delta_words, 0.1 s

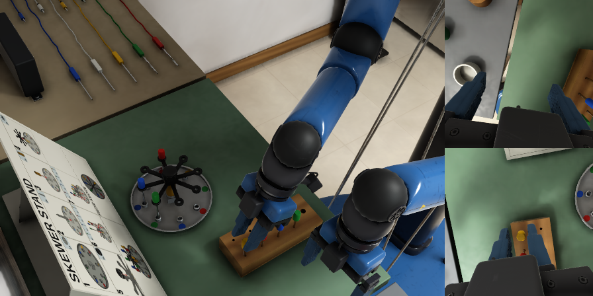R 68 841 496, -31 93 -21, -56 0 83, 26. L 208 823 404, -14 99 -10, -59 0 80, 94. Base. Camera 954, 2 77 64, 100 -3 0

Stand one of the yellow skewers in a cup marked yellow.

R down 17 away 1 L right 0 B500500500
